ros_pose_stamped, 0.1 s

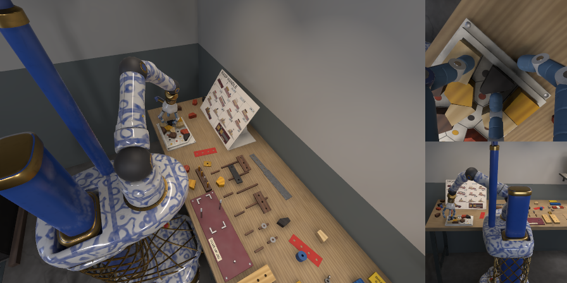R 283 517 43, -16 18 -97, 97 22 -12, 57, tips 0 -37 146, 32 18 146, -32 18 146. Base. Camera 109 -413 842, 32 60 -74, 90 -43 4
pose: {position: {x: 0.2832, y: 0.5175, z: 0.0429}, orientation: {x: -0.623, y: -0.772, z: -0.018, w: 0.120}}
gripper: {position: 0.0575}
thumb: {thumb_x: 0.0000, thumb_y: -0.0367, thumb_z: 0.1463}
index: {index_x: 0.0319, index_y: 0.0181, index_z: 0.1461}
middle: {middle_x: -0.0319, middle_y: 0.0183, middle_z: 0.1463}
base: {forward: 0.0000, left: 0.0000, turn_left: 0.000}

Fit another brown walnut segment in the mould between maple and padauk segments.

pose: {position: {x: 0.2756, y: 0.5179, z: 0.0426}, orientation: {x: -0.623, y: -0.772, z: -0.018, w: 0.121}}
thumb: {thumb_x: 0.0000, thumb_y: -0.0368, thumb_z: 0.1463}
index: {index_x: 0.0321, index_y: 0.0181, index_z: 0.1460}
middle: {middle_x: -0.0319, middle_y: 0.0184, middle_z: 0.1462}
base: {forward: 0.0002, left: -0.0001, turn_left: 0.000}
